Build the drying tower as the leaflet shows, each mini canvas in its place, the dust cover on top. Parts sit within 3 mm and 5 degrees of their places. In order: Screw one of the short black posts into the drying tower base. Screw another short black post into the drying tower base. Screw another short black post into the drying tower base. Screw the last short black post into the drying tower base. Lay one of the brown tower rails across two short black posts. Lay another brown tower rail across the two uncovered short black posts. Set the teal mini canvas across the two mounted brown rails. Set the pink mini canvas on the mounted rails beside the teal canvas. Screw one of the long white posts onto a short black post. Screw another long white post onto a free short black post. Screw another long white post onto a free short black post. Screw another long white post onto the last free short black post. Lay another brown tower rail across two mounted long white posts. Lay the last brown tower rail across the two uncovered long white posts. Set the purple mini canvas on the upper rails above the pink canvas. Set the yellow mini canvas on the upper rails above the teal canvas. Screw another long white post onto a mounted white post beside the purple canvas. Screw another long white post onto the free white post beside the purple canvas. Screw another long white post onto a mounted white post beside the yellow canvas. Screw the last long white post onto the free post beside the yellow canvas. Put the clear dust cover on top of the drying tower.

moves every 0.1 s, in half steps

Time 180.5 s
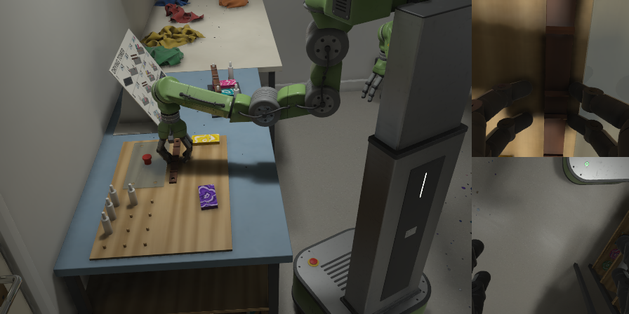C536 R637719649500600500411500454126t518426647i518574647m482574647r482426647e642685577 L437719549500600500400500496035t518526646i518474646m482474646r482526646e513668539

L513498500
L509498500
hold
L498500499
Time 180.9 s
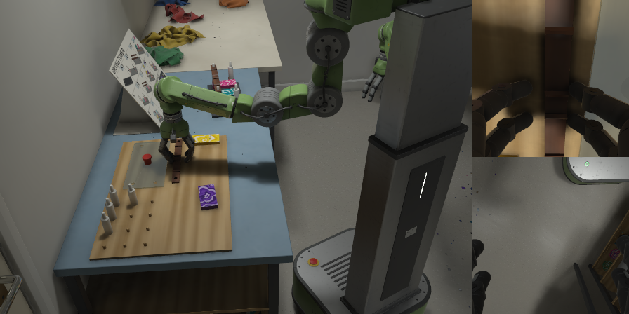C536 R637719649500600500411500454126t518426647i518574647m482574647r482426647e642685577 L439719549500600500400500496035t518526646i518474646m482474646r482526646e514668539

L494500499
L495498497
L495496497
hold
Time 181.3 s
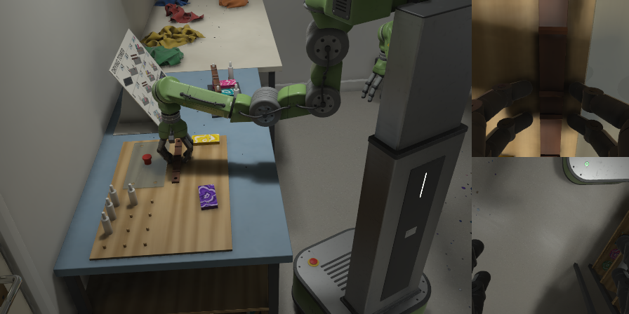C536 R637719649500600500411500454126t518426647i518574647m482574647r482426647e642685577 L437719549500600500400500496035t518526646i518474646m482474646r482526646e513668539

L501500498
hold
L503500499
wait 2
L503500499500498500500
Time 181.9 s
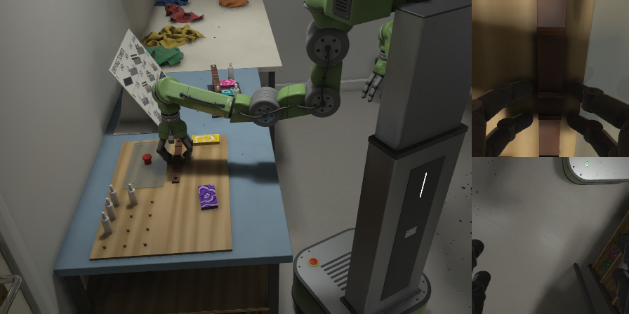C536 R637719649500600500411500454126t518426647i518574647m482574647r482426647e642685577 L437719549500600500400500496035t518526646i518474646m482474646r482526646e513668539

hold
L503500499500498500500
hold
Lm500500501
Lt500501500
Lt500498500i500502500m500502500r500498500
Lt500492500i500507500m500507500r500493500
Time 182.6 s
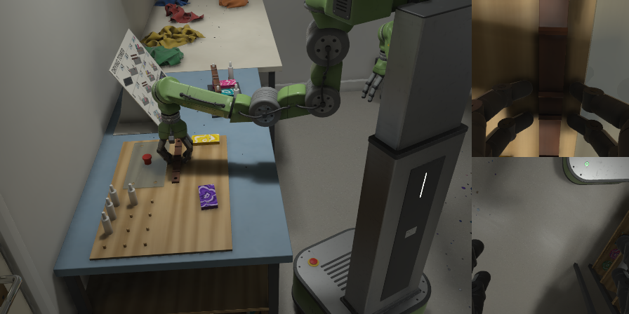C536 R637719649500600500411500454126t518426647i518574647m482574647r482426647e642685577 L437719549500600500400500494035t518526646i518474646m482475646r482526646e513668539

Lt500489500i500511500m500511500r500489500
Lt500498500i500503500m500504500r500497500
Lt500495498i500508498m500509497r500492498
Lt500492497i500512496m500512496r500489496
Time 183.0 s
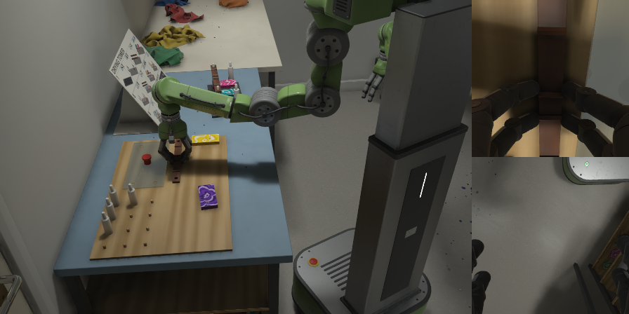C536 R637719649500600500411500454126t518426647i518574647m482574647r482426647e642685577 L437719549500600500400500494020t518518646i518482646m482482646r482518646e513668539

Lt500491497i500512496m500512496r500488496
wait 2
L502482501
L503462504
L510436516
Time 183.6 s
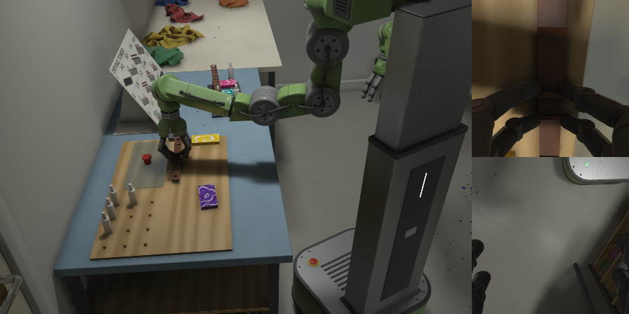C536 R637719649500600500411500454126t518426647i518574647m482574647r482426647e642685577 L437716550500600500400500494019t518517646i518482646m482483646r482518646e512667539

L524420534
L539416563
L549422588500498500500
L556436605
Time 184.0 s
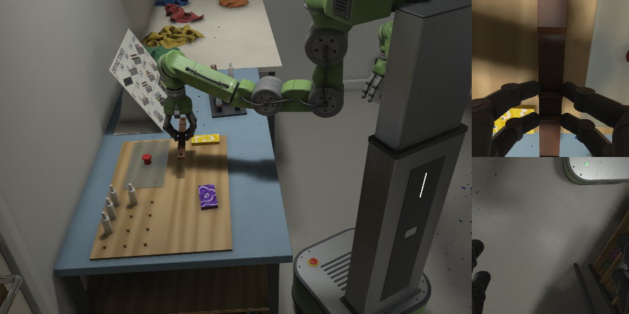C536 R637719649500600500411500454126t518426647i518574647m482574647r482426647e642685577 L444701561499600500400499494019t518517646i518482646m482483646r482518646e516660543

L559448613
L560460615501498498500
L559466617
L560472620501498498500
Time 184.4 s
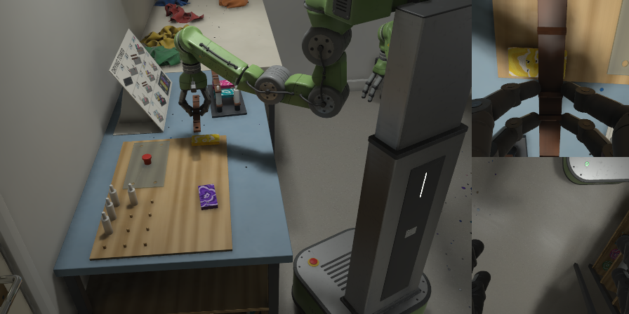C536 R637719649500600500411500454126t518426647i518574647m482574647r482426647e642685577 L455692585499600499400499492019t518517646i518482646m482483646r482518646e520655551

L560476620501498498500
L564478617
L564478615502496501500e513480551
L569478615e515474552
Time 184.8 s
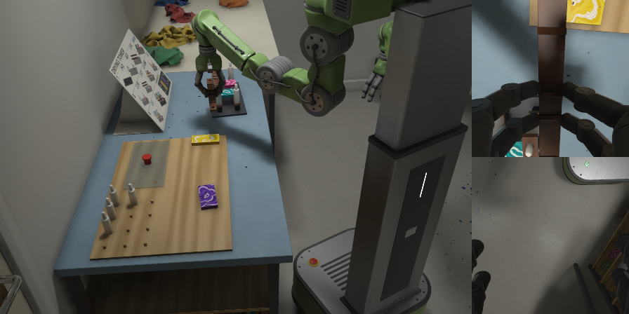C536 R637720649500600500411500454126t518426647i518574647m482574647r482426647e642685577 L468688610500600499400499491019t518517646i518482646m482483646r482518646e522652562

Re500502500 L572478612e514468553
L577480608501498498500
L579482602
L575490589
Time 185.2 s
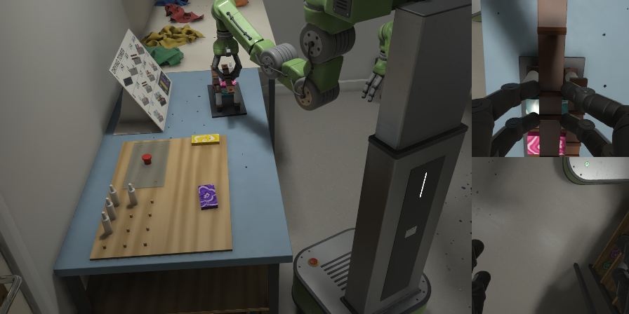C536 R637719649500600500411500454126t518426647i518574647m482574647r482426647e642685577 L481684630500600499401500489019t518517646i518482646m482483646r482518646e526646574

L566502571
L545516546
L525524523
L510518507
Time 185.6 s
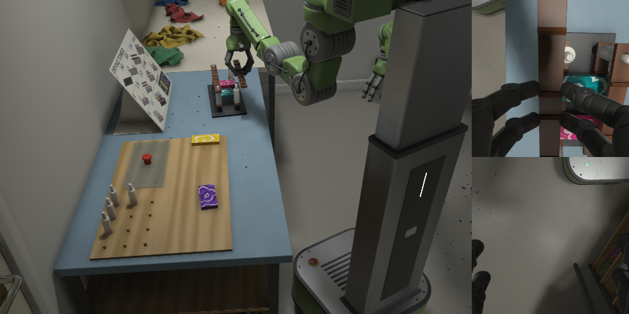C536 R637720649500600500411500454126t518426647i518574647m482574647r482426647e642685577 L494686644500600499401500489019t518517646i518482646m482483646r482518646e529648580

L503506499
hold
L499500497502498501500
hold
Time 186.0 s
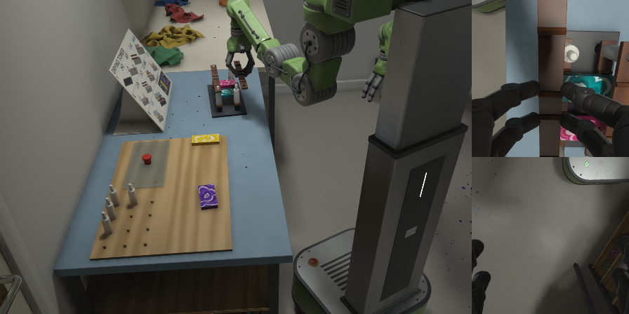C536 R637719649500600500411500454126t518426647i518574647m482574647r482426647e642685577 L494687644500600499401500489019t518517646i518482646m482483646r482518646e529650580

hold
hold
L502498496
L497498505
L490498520500502500500e488486521
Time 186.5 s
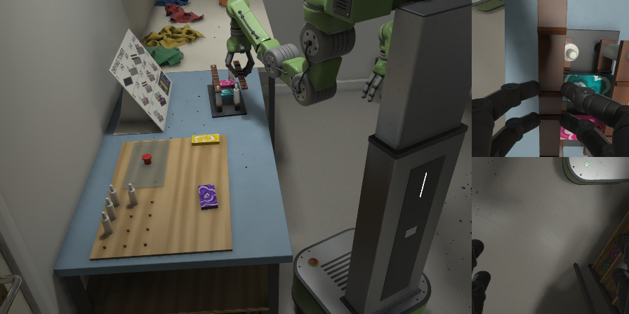C536 R637719649500600500411500454126t518426647i518574647m482574647r482426647e642685577 L494687644500600500401500488019t518517646i518482646m482483646r482518646e529650580

L480500537e482476533
L474502550e477470544
L472504553500500500500e475472548
L475506548500502500500
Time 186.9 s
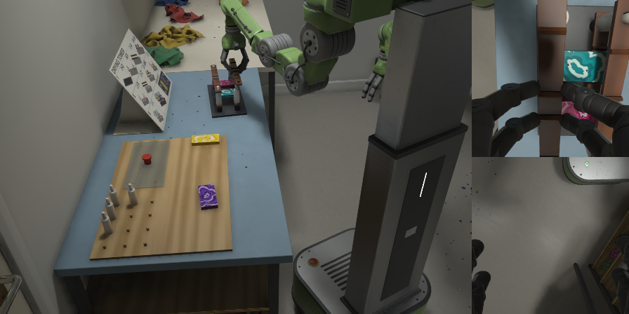C536 R637720649500600500411500454126t518426647i518574647m482574647r482426647e642685577 L489688654500600499401500489019t518517646i518482646m482483646r482518646e524644588

L483510532
L493512514
L499514502
L501514498
